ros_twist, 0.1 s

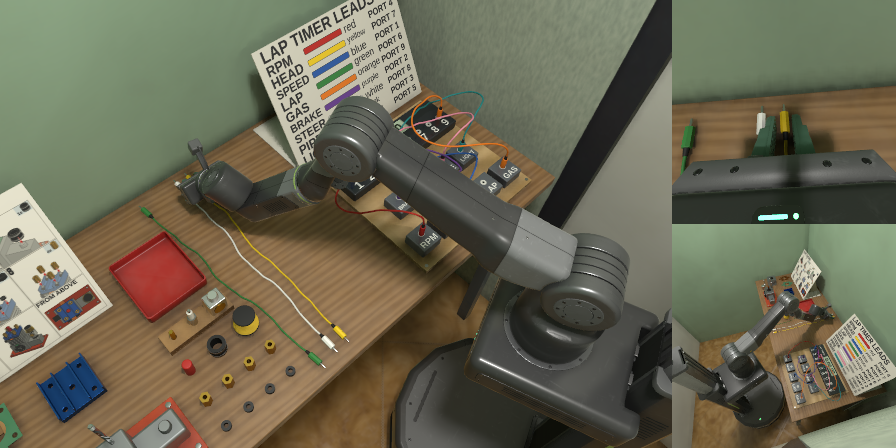R 891 -16 15, 72 -27 -64, -35 -94 0, 20. Base. Camera 235 557 1042, 24 -50 -83, -89 -45 1

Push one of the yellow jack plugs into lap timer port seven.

twist: {linear: {x: 0.000, y: 0.000, z: 0.000}, angular: {x: 0.00, y: 0.00, z: 0.00}}
gripper: {position: 0.000}
cmd_vel: {linear: {x: 0.000, y: 0.000}, angular: {z: 0.00}}
